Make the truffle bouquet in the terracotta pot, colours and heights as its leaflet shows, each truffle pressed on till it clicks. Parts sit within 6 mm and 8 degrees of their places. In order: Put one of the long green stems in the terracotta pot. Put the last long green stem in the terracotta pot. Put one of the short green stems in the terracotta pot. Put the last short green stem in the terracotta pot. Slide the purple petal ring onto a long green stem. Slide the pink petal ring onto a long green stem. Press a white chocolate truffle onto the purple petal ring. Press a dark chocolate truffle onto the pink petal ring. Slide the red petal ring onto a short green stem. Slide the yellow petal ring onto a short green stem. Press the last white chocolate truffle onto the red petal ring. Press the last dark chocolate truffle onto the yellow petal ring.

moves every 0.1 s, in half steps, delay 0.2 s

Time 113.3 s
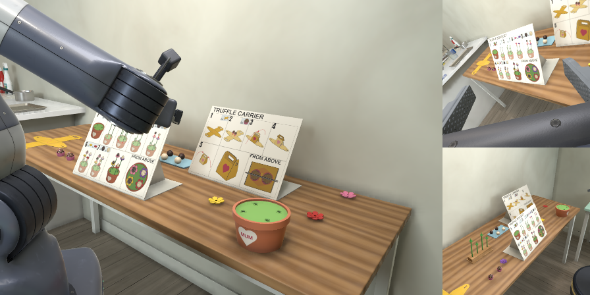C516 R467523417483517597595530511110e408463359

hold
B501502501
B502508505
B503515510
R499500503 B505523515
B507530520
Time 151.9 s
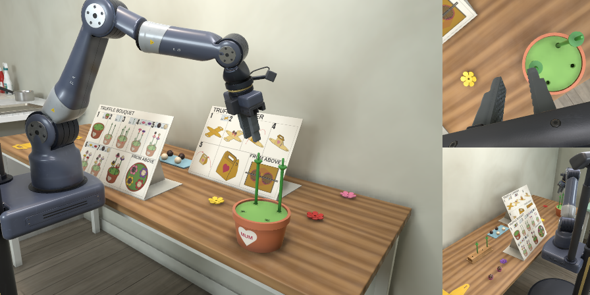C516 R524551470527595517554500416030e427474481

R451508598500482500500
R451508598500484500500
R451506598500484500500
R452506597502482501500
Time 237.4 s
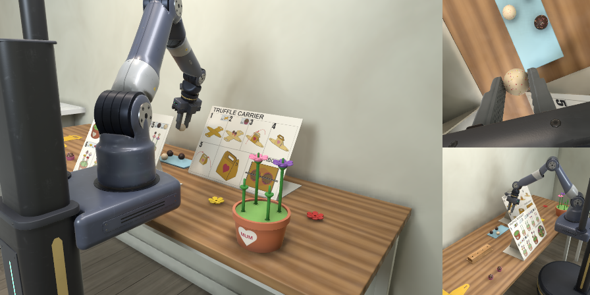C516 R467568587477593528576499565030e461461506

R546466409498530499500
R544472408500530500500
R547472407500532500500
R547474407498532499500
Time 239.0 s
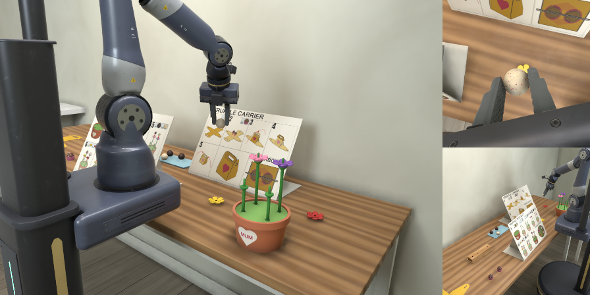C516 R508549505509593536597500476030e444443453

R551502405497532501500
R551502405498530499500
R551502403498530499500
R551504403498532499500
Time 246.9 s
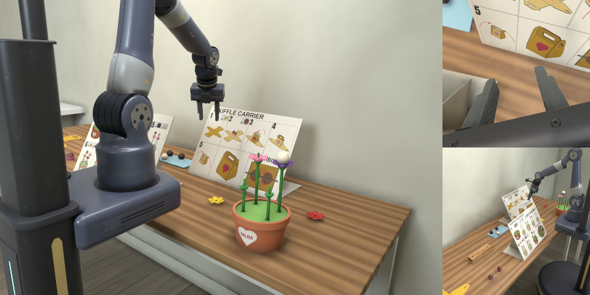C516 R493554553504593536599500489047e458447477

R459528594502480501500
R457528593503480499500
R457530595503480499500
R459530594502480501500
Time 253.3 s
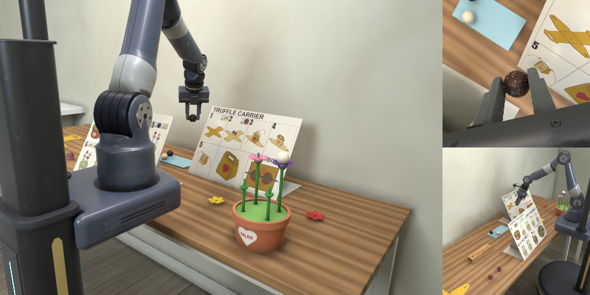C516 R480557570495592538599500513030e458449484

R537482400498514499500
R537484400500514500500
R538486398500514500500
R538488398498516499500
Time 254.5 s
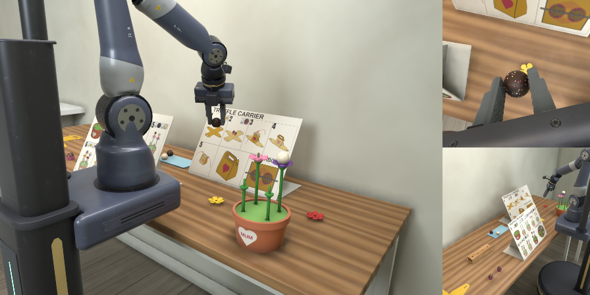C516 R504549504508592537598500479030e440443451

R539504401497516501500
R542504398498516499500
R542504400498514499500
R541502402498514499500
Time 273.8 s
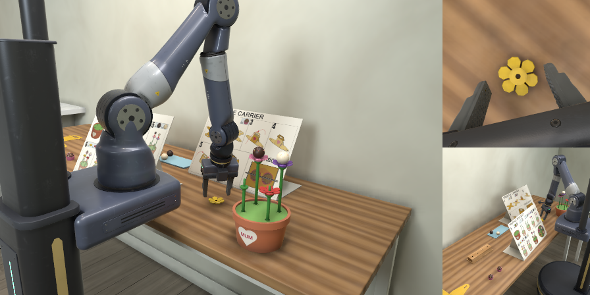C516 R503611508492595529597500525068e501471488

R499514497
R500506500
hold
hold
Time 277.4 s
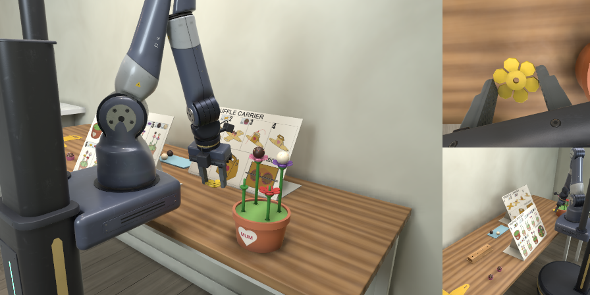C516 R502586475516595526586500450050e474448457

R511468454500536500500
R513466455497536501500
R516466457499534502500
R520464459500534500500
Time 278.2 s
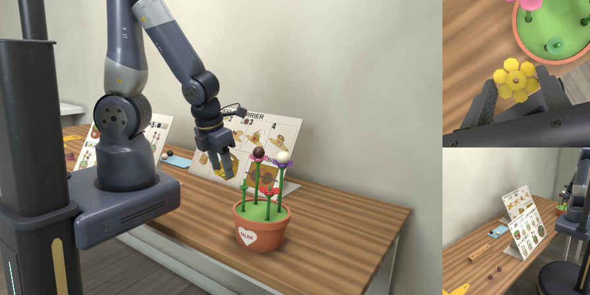C516 R509570455526595515549500413050e449443453

R511484486498516499500
R506492492500508500500
hold
hold
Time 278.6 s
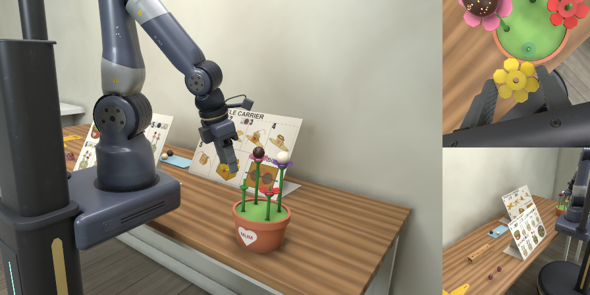C516 R511566451528595511537500407050e444443453

hold
hold
R502500501
hold
R502500501
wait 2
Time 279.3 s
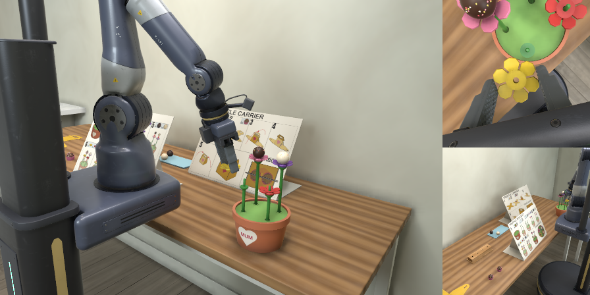C516 R512566451528595511537500407050e445443453

R515500496
R529500494
R537504491
R536508491
R528510493
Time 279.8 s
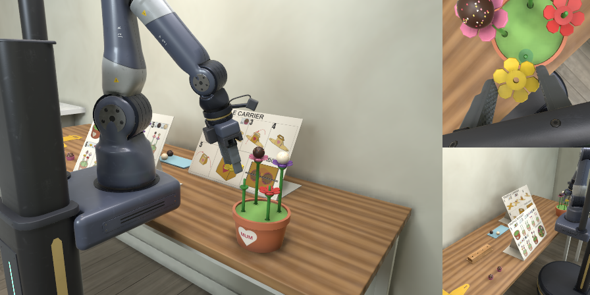C516 R516566450528595511537500407050e450443452

R515512496
R505512498
R500512500
R500514500
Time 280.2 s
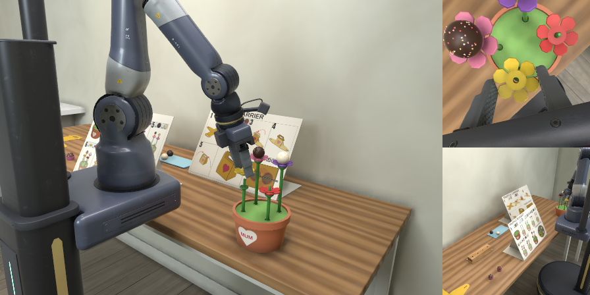C516 R521569449528595511537500407050e457444451

R500518500
R500520500
R500520500
R500516500
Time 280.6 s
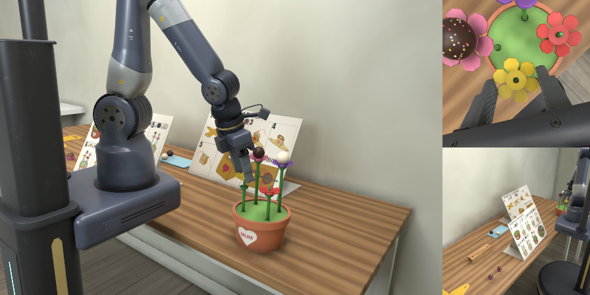C516 R521573449528595511537500407050e462444450

R500512500
R498508499
hold
hold
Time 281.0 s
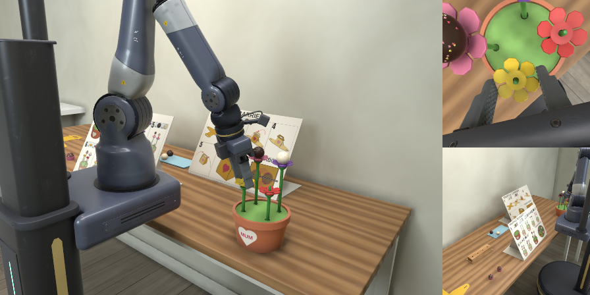C516 R521576449528595511537500407050e466445449

hold
R500500500500500500510
R502500501500500500509
hold
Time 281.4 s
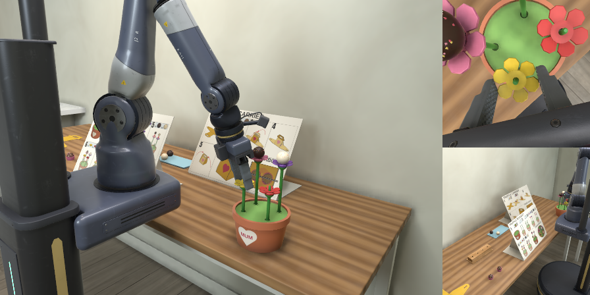C516 R521576449528595511537500407055e466445449

R500498500
R498490499
R500474500
R502450505
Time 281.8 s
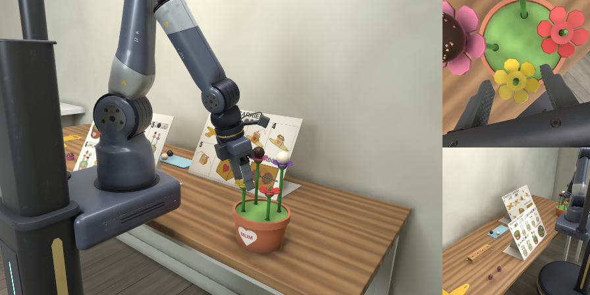C516 R521575449528595511537500407059e465445450

R504422511500498500500
R509406522500494500487
R516408541500490500500
R527422564502486501500
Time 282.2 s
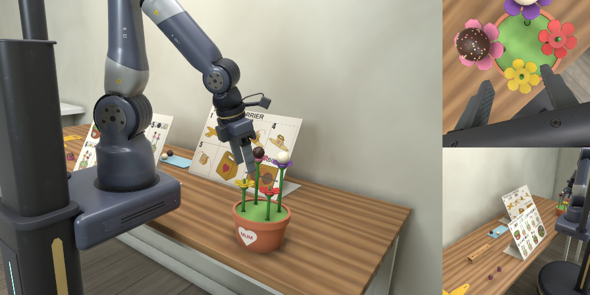C516 R522560451528595511539500408057e447443453

R534446581502482501500
R539468594502478501500
R535484602503478499500
R528492607503476499500
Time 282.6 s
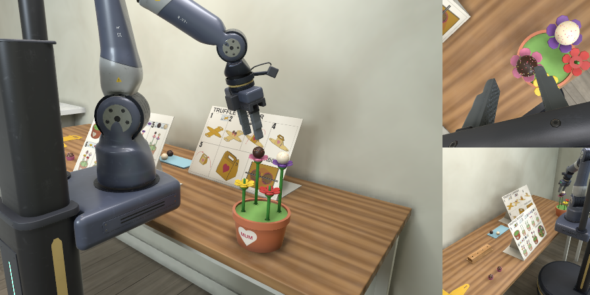C516 R528546468526595515550500414046e443443453

R518494609503474499500
R506492612504474500500
R493492610504474500500
R481492608503472499500
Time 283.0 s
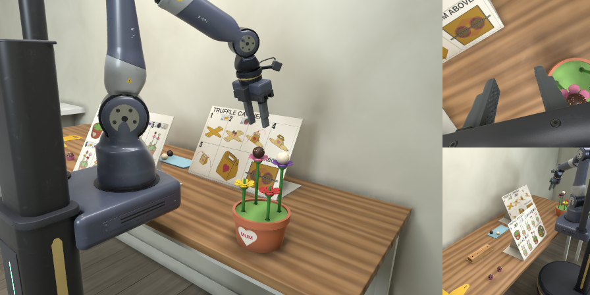C516 R533545489524595519563500423046e450443455

R470492608503472499500
R458492604504474500500
R448492599504474500500
R442492592502474501500
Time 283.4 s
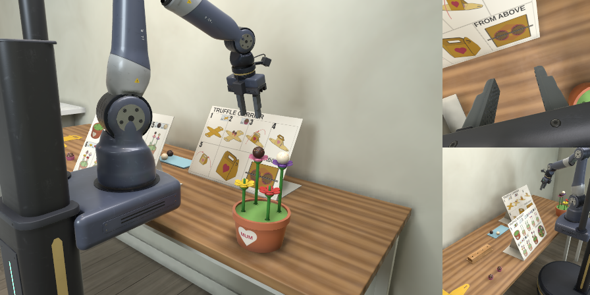C516 R526542516520595526579500439046e454443460

R434492590502476501500
R431494589504476502500
R429492588504476500500
R428492585502476501500
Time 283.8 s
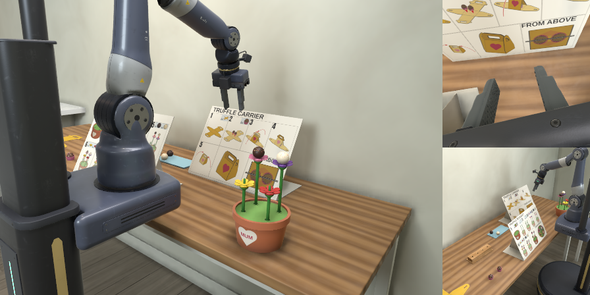C516 R513540535515594530589501454046e454444463

R428492585502476501500
R429492583504478502500
R426492584504476502500
R428492585502476501500
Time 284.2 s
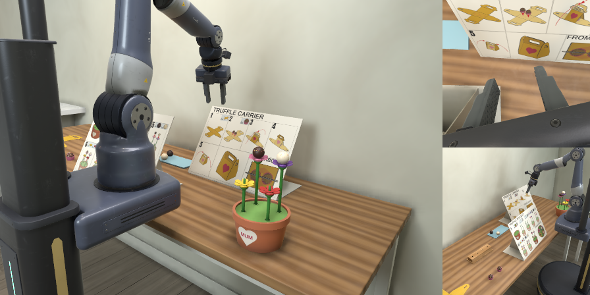C516 R497538554510594533595501470046e454444469

R430494584502476501500
R428492585502476501500
R429490583503478499500
R430490581504478500500
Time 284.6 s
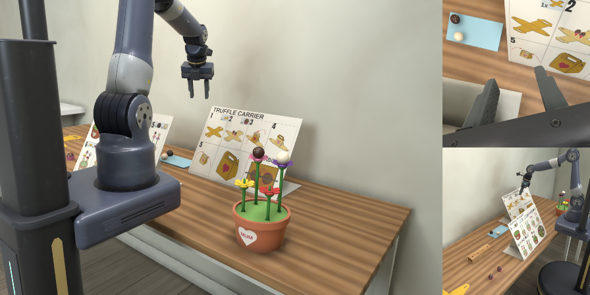C516 R481536573504594534599501487046e454447479

R430492581504476502500
R429494583502476501500
R429496583502478501500
R430506580502478501500
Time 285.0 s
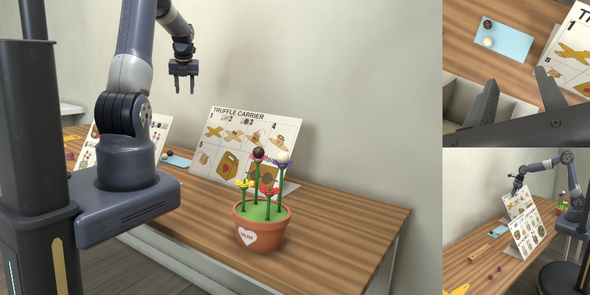C516 R465534592498593536600500504046e452452492

R436518573502478501500
R441536567502480501500
R448552557503484499500
R459568547503488499500
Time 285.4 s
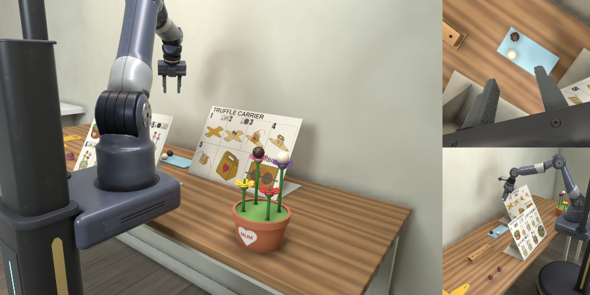C516 R451539609492593535598500521046e449460507

R470578534504490502500
R481584520502494501500
R491586509502496501500
R494588504
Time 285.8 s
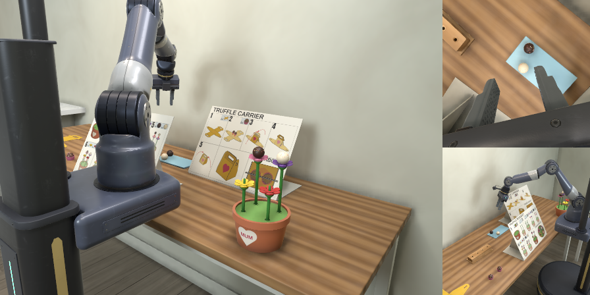C516 R443556617490593535596500528046e447469518

R498588499
R501586498
R502586496
R502584496
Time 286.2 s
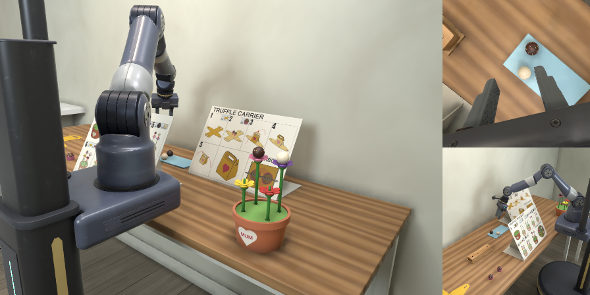C516 R442576618489593535596500529046e447477525

R502584496
R502574496
R500554496
R499532497
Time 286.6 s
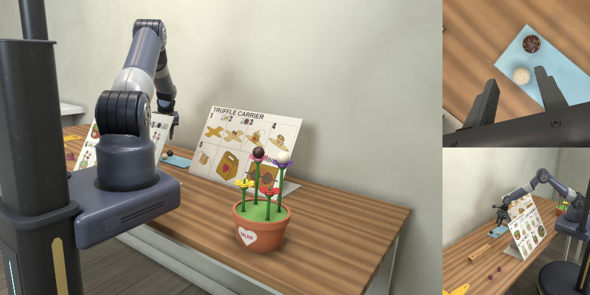C516 R443594618489593535596500529046e447486531

hold
hold
hold
hold
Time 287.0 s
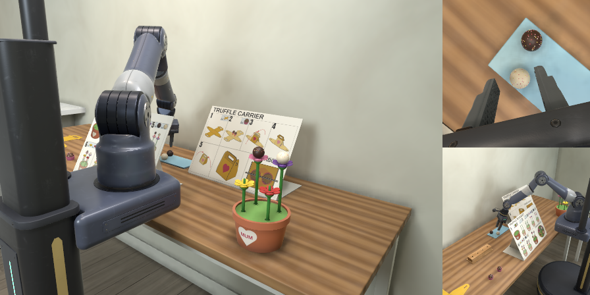C516 R442599618489593536596500529046e447489532

R501498498
hold
R502496496
hold
R500496496
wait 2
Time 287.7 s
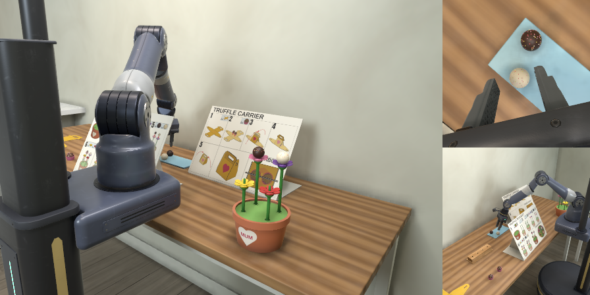C516 R443598618489593536596500529046e447488532

R501508498
R499520497
R499534497
R499542497
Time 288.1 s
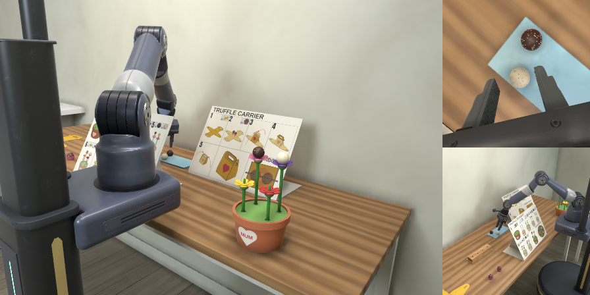C516 R443601618489593535596500529046e447490533

R501540498501500498500
R501534498
R501524498
R499514497
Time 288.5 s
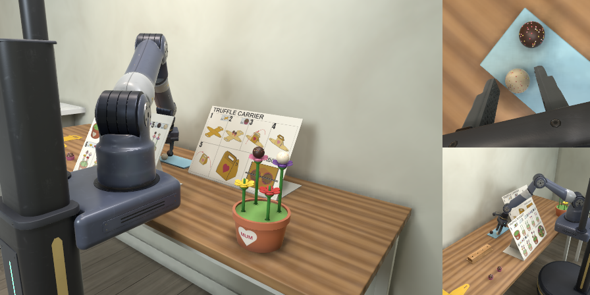C516 R442610618490593536596500529046e447496536

R499504497
hold
hold
R501498498500500500474
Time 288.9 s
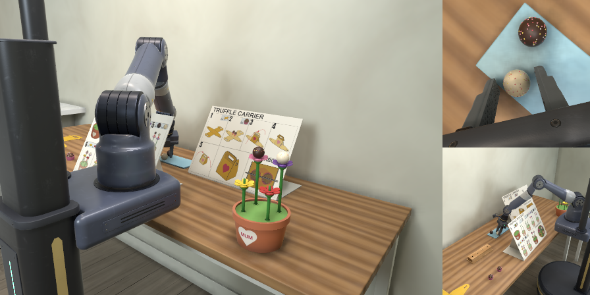C516 R442612618490593536596500529046e447497537

hold
hold
hold
hold
hold
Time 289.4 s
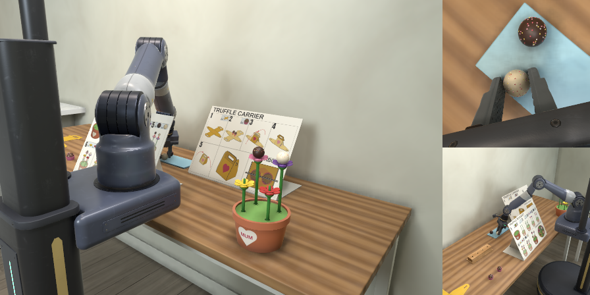C516 R442612618490593535596500529030e447497537

R501494498
R501480498
R503462495
R509434486500504500500
R519414474500506500500
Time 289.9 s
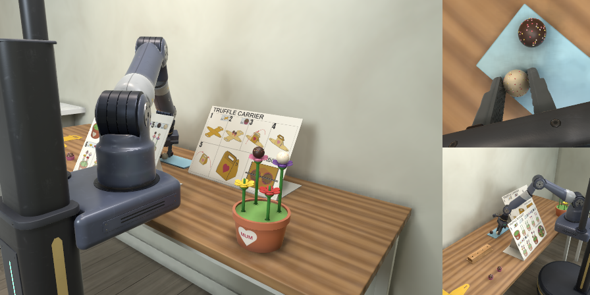C516 R442609618490593536596500529030e447494535

R537414456500510500500
R553432437500514500500
R563450424500518500500
R566462419498520499500
